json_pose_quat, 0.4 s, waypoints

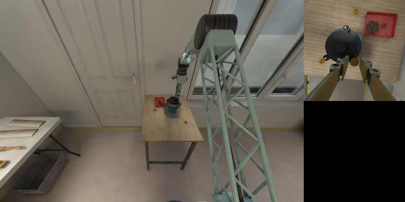R 964 -61 217, 0 0 -100, 100 -3 0, 37. Base. Camera 66 210 830, 79 0 -61, 0 -100 0
{"arm": {"position": [0.964, -0.061, 0.217], "rotation": [0.001, -0.719, -0.695, -0.001], "gripper": 0.037}, "base": [0.000, 0.000, 0.000]}

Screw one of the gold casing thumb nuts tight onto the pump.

{"arm": {"position": [0.965, -0.061, 0.217], "rotation": [0.001, -0.655, -0.756, -0.001], "gripper": 0.018}}
